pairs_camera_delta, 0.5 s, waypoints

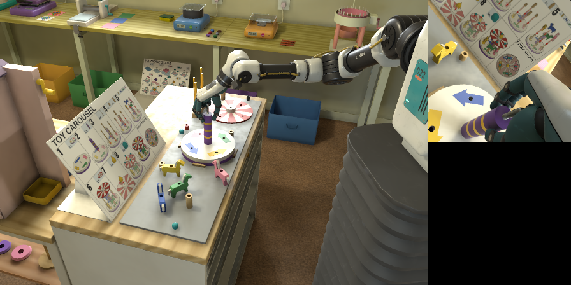R -22 -89 1336, 0 82 58, -100 4 -7, 25, tips 15 26 124, 24 65 126, 6 66 125, -10 41 59, -21 40 53. Base. Camera 1652, 0 -81 -58

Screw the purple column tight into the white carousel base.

position x=+0 y=-2 z=+2 rotation rx=+0.2 ry=+45.9 rz=+32.3 grip=-14 thumb thumb_x=+1 thumb_y=+6 thumb_z=-2 index index_x=-1 index_y=-6 index_z=-1 middle middle_x=+0 middle_y=-4 middle_z=-1 ring ring_x=+0 ring_y=+1 ring_z=-1 little little_x=+0 little_y=+1 little_z=-1 | base forward=+0 left=+0 turn_left=+0.0
